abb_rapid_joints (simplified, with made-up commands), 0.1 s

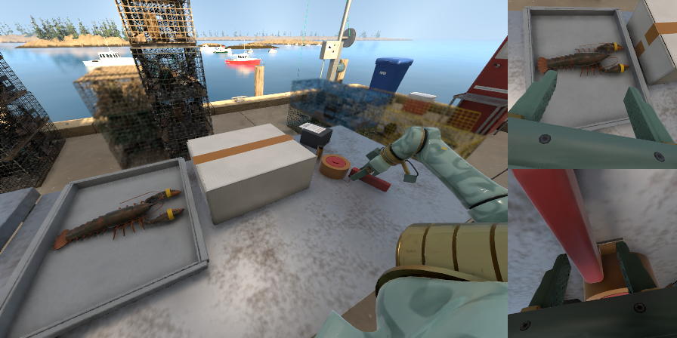R joints 149 126 -113 92 -127 93 121, 344 -685 792, 48 -2 -88, 0 100 -2, 53. L joints 148 62 -96 130 -107 70 21, 514 159 1079, 63 -44 -64, -57 -82 0, 77. Torso joints 161. Base. Head -40 38. Camera 218 -56 1205, 61 -51 -61, -64 -77 0
T_ROB_R: MoveAbsJ [149.1,125.6,-112.8,92.2,-126.7,92.7,120.7], v10, fine, tool0;
T_ROB_R: g_MoveTo 52.8;
T_ROB_L: MoveAbsJ [147.5,62.5,-95.9,129.8,-106.6,70.0,21.3], v10, fine, tool0;
T_ROB_L: g_MoveTo 77.0;
Set_torso [161.4];
Set_base [0.0,0.0,0.0];
Set_head [-40.0,37.8];

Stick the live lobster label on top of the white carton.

T_ROB_R: MoveAbsJ [144.4,124.3,-105.5,94.1,-126.0,97.4,120.6], v300, fine, tool0;
